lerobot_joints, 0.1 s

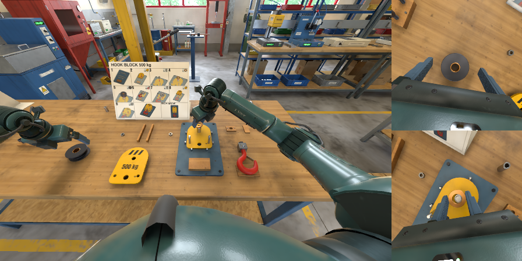R joints 58 28 -52 91 -127 89 16, 566 -118 940, 33 19 -93, 51 -86 1, 40. L joints 55 63 -53 89 -115 74 23, 552 420 927, 39 4 -92, 4 -100 -2, 108. Torso joints 404. Base. Head -11 44. Camera 110 -16 1336, 71 -14 -69, -19 -98 0
{"right_j1.pos": 58.1, "right_j2.pos": 27.8, "right_j3.pos": -51.9, "right_j4.pos": 91.1, "right_j5.pos": -126.5, "right_j6.pos": 88.7, "right_j7.pos": 16.4, "right_grip.pos": 36, "left_j1.pos": 55.1, "left_j2.pos": 63.2, "left_j3.pos": -53.2, "left_j4.pos": 89.1, "left_j5.pos": -115.3, "left_j6.pos": 73.8, "left_j7.pos": 23.3, "left_grip.pos": 98, "t1.pos": 403.6, "forward.pos": 0.0, "left.pos": 0.0, "turn_left.pos": 0.0, "pan.pos": -11.1, "tilt.pos": 43.7}

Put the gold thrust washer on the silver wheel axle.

{"right_j1.pos": 57.6, "right_j2.pos": 28.1, "right_j3.pos": -52.0, "right_j4.pos": 91.1, "right_j5.pos": -126.7, "right_j6.pos": 88.2, "right_j7.pos": 16.2, "right_grip.pos": 34, "left_j1.pos": 55.1, "left_j2.pos": 63.2, "left_j3.pos": -53.2, "left_j4.pos": 89.1, "left_j5.pos": -115.3, "left_j6.pos": 73.8, "left_j7.pos": 23.3, "left_grip.pos": 98, "t1.pos": 403.6, "forward.pos": 0.0, "left.pos": 0.0, "turn_left.pos": 0.0, "pan.pos": -11.1, "tilt.pos": 43.7}
